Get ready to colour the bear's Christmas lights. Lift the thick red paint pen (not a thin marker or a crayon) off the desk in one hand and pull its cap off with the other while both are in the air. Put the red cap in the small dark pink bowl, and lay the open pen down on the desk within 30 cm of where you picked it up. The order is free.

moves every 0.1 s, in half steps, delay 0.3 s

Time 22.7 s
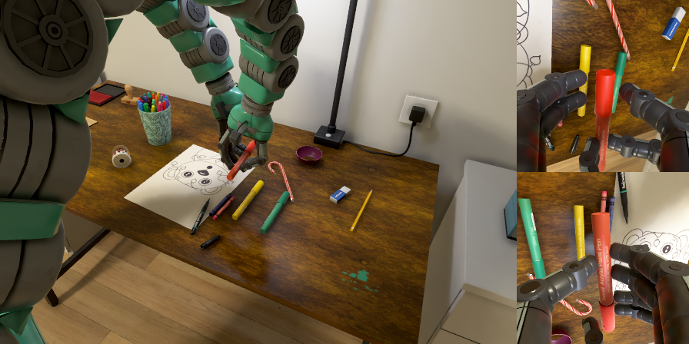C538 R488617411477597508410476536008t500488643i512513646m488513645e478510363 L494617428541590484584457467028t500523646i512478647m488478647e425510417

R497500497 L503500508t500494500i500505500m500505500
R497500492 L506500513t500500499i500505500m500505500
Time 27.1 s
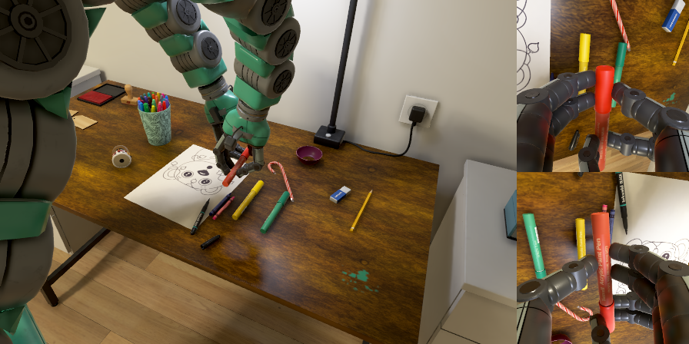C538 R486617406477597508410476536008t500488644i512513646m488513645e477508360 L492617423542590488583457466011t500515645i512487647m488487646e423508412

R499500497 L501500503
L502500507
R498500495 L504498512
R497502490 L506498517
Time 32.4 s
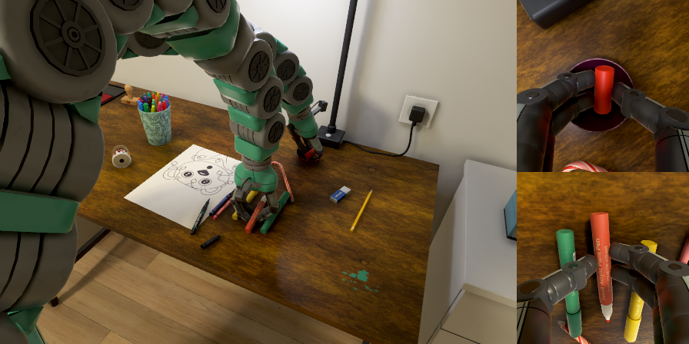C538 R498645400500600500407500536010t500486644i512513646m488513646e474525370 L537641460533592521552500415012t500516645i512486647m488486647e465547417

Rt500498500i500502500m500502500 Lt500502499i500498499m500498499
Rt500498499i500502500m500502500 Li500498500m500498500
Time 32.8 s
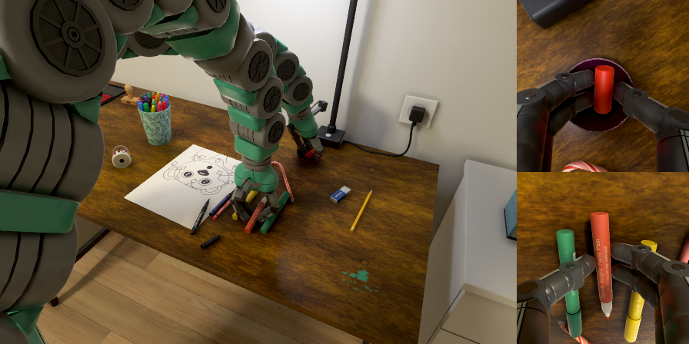C538 R498645400500600500407500536015t500484644i512516646m488516646e474525370 L537641460533592521552500415018t500518645i512484646m488484646e465547417

R500478500t500497501 L493482495i500498500
R502458501t500498501i500502501 L488468493t500500501m500499500
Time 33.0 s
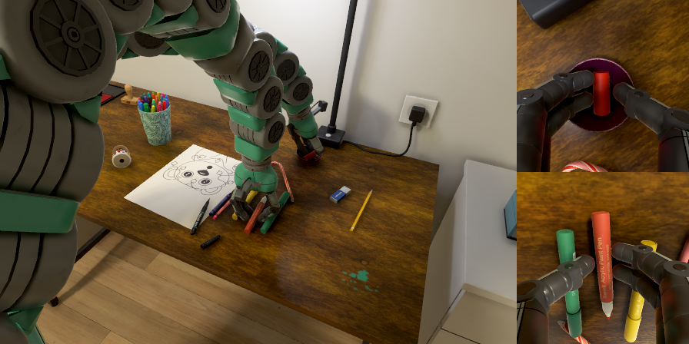C538 R498645400500600500407500536017t500483644i512517646m488517646e474525370 L537641460533592521552500415019t500519644i512483647m488483646e465547417

R502438501 L483454489
R504422495t500499501 L473442487
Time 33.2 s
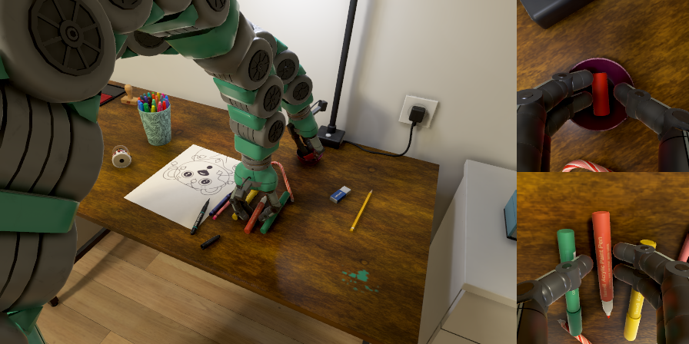C538 R498642400500600500407500536021t500481645i512519646m488519646e473524369 L536639459534592521552500415020t500519644i512482647m488482646e465545417

R512410485e483444468 L457436483
R529414468498502499500e497444458 L442444484t500501500
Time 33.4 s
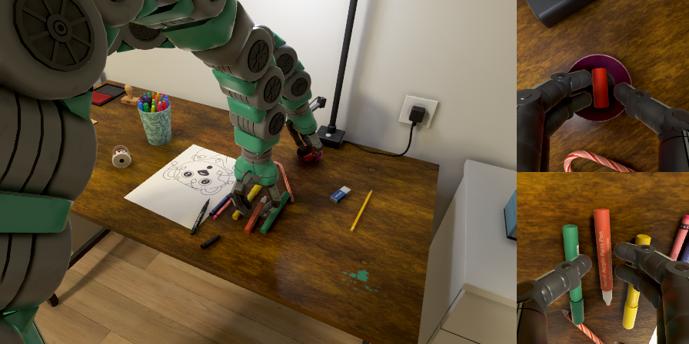C538 R498637400500600501407500537022t500480645i512519647m488519646e472519367 L534636458534592521552500415021t500519645i512481647m488482646e463541416

R548430448498504499500e520450450 L431456484
R558454433497506501500e537462448 L432470487
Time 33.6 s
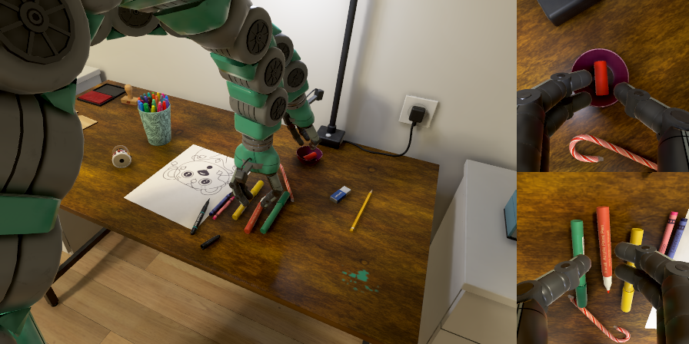C538 R500625398500600501407500537023t500479646i512519647m488519647e470513363 L529627456534592521552500415021t500519645i512481647m488482646e460533413

R563466430500506500500e542470448 L438472489
R560474433500506500500e540478453 L442480490
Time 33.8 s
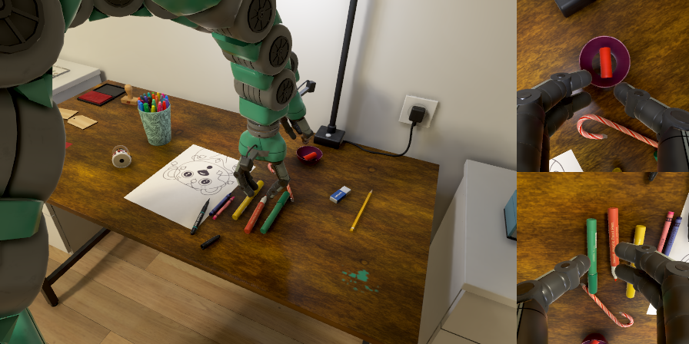C538 R505619391500600500408500538023t500479646i512519647m488519647e472508358 L522623455534591521552500415021t500520645i512481647m488482646e455526411

R554480439498506499500e535484460 L453480493
R546486447 L466490493
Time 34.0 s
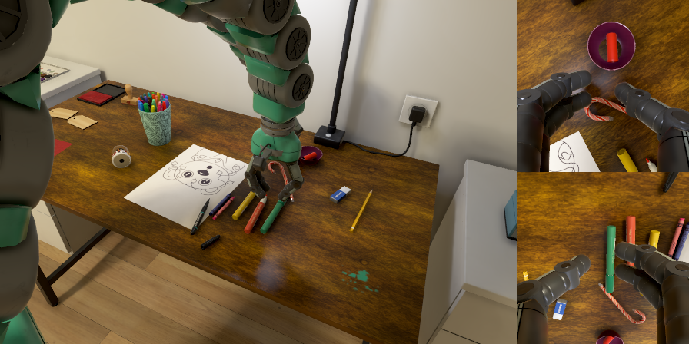C538 R511616384500600501408499540023t500479646i512519647m488519647e476504353 L515621453534592521552500415022t500520645i512481647m488482646e450521410

R538488457498504499500
R524490471 L497496501
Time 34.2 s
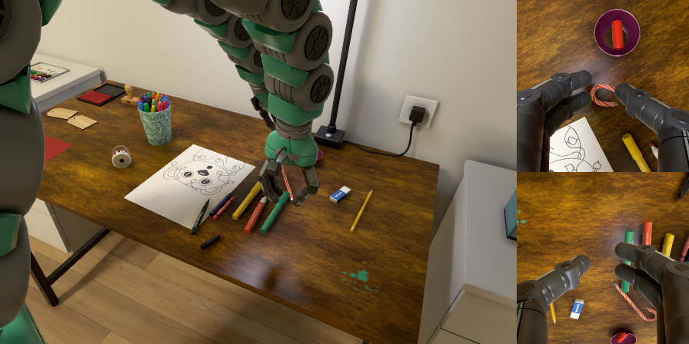C538 R517614378500600501409500542023t500479646i512519647m488519647e480502348 L510619452534592521552500415022t500520645i512481647m488482646e446517409

R512496485
hold
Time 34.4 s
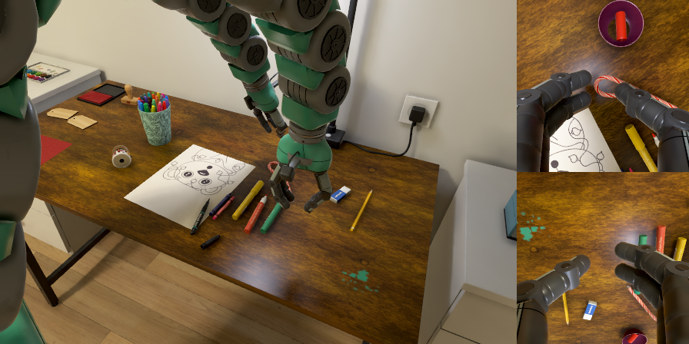C538 R519613375500600500410500543023t500479646i512519647m488519647e483501345 L510619452534592521552500415022t500520645i512481647m488482646e445516409

R500500500
hold
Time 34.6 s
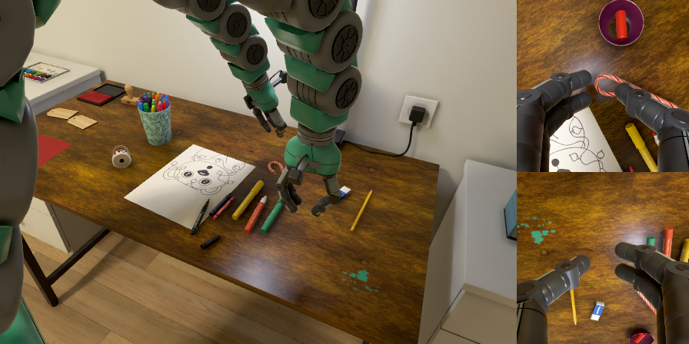C538 R521612373500600500410500543023t500479646i512519647m488519647e484501343 L509619452533592520552500415022t500520645i512481647m488482646e445516409

L495500492497498501500t500506500i500494500m500494500
L486502480493494502500t500511500i500488500m500488500
L477504465487490501500t500516500i500484500m500484500
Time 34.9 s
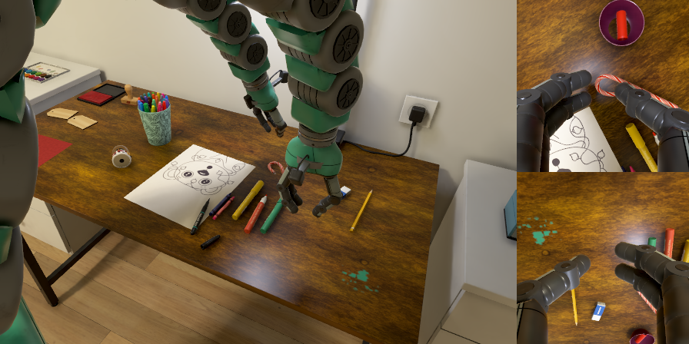C538 R521612373500600500410500543023t500479646i512519647m488519647e484501343 L510619452533592520552500415022t500520645i512481647m488482646e445516409

L469506454482488502500t500514500i500485500m500485500
L460508444478486502500
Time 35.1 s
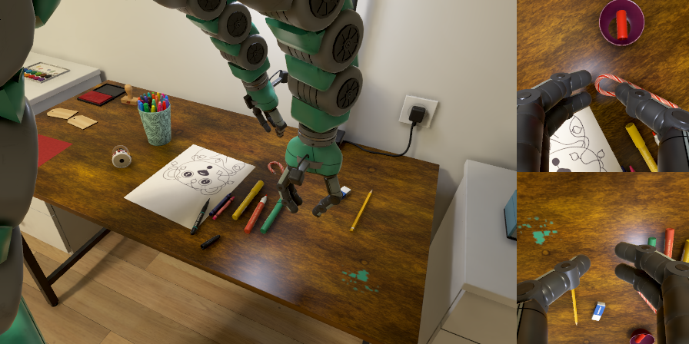C538 R521612373500600500410500543023t500479646i512519647m488519647e484501343 L508619451533593519554499416031t500525646i512477647m488477647e445516408

L455512438474484505500i500495500
L455512433472482506500
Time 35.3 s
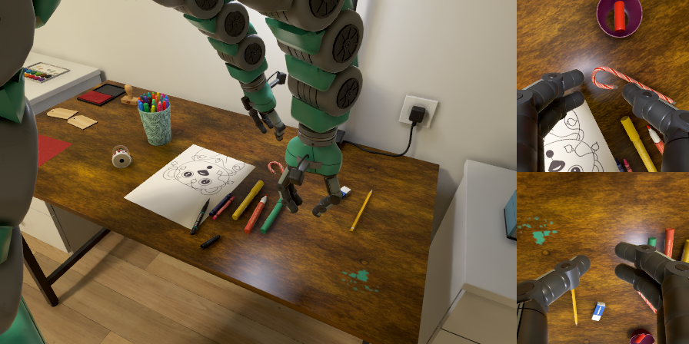C538 R521612373500600500410500543023t500479646i512519647m488519647e484501343 L505619446532594515557494418051t500535646i512467647m488467647e443514407

L456512436470480506500
L458514441470480506500
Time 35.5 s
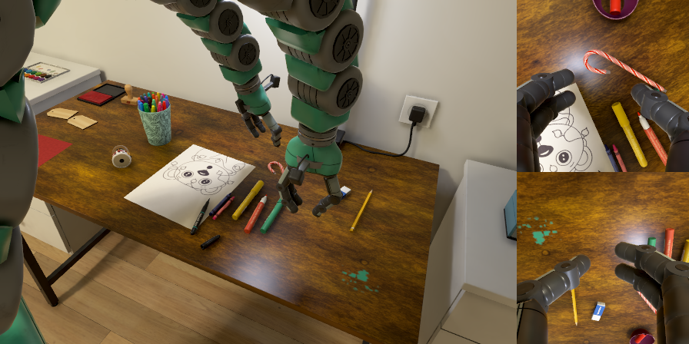C538 R521612373500600500410500543023t500479646i512519647m488519647e484501343 L501620440530595509562488423059t500538645i512463647m488463647e440512406

L464514450471482504500
L467516453475486503500
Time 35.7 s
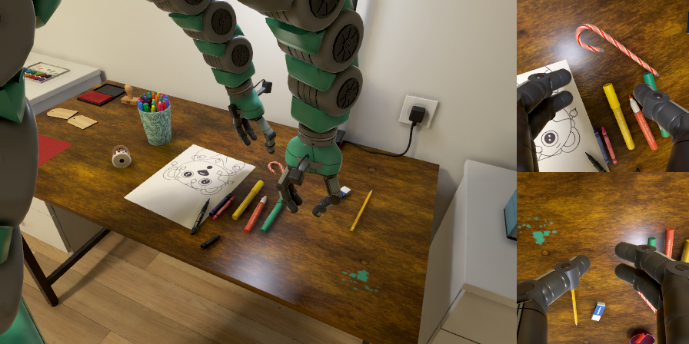C538 R521612373500600500410500543023t500479646i512519647m488519647e484501343 L497621434529596504566483427060t500539645i512462647m488462646e438511406

L464520450481488504500
L463524447486492503500
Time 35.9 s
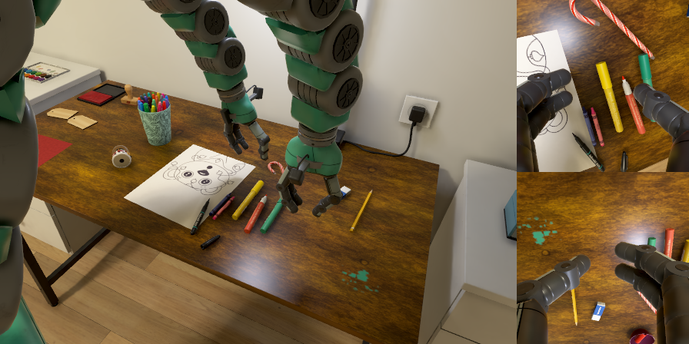C538 R521612373500600500410500543023t500479646i512519647m488519647e484501343 L493622428528596496571477434060t500539645i512462647m488462646e435511407

L467524453489494502500
L474522462489494502500
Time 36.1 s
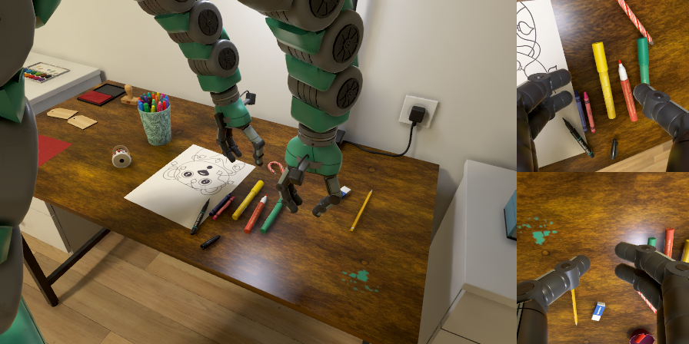C538 R521612373500600500410500543023t500479646i512519647m488519647e484501343 L489624422528596489575472441060t500539645i512462647m488462646e433511408

L478522468490494503500
L486516480493496502500
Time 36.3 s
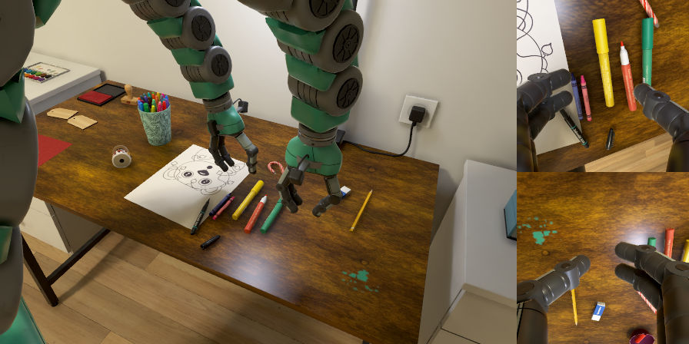C538 R521612373500600500410500543023t500479646i512519647m488519647e484501343 L486626418528595487576470443060t500539645i512462647m488462646e431511408

L495506492
hold
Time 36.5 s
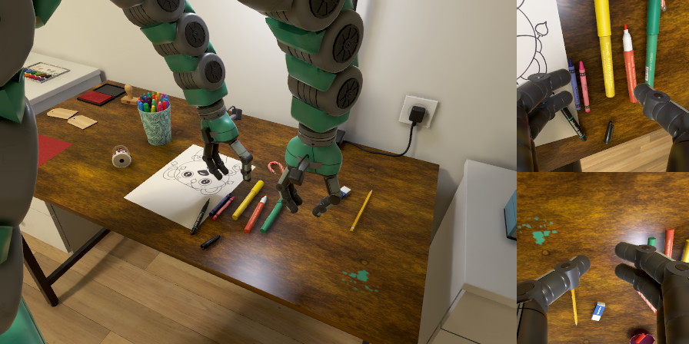C538 R521612373500600500410500543023t500479646i512519647m488519647e484501343 L483629413527595484578468446060t500539645i512462647m488462646e430512408

hold
hold
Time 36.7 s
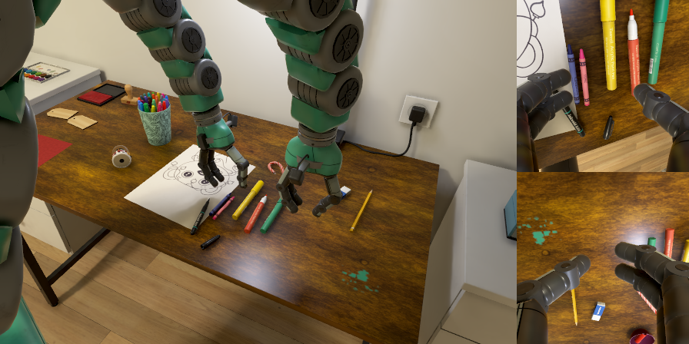C538 R521612373500600500410500543023t500479646i512519647m488519647e484501343 L482630412527595482579468447060t500539645i512462647m488462646e430513408

L498514499500496500500
L496528499500492500500
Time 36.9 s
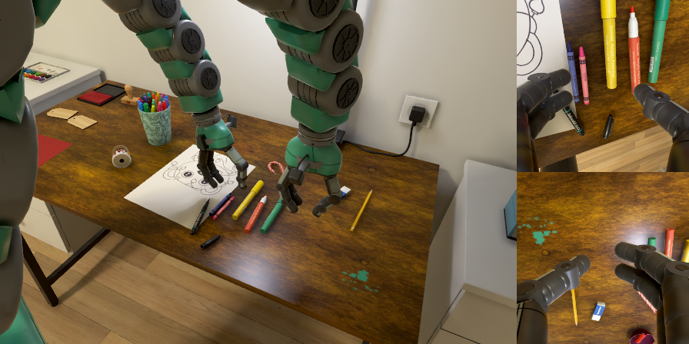C538 R521612373500600500410500543023t500479646i512519647m488519647e484501343 L482630412527595482579468447060t500539645i512462647m488462646e430513408

L497536497500490500500
L495536496500492500500
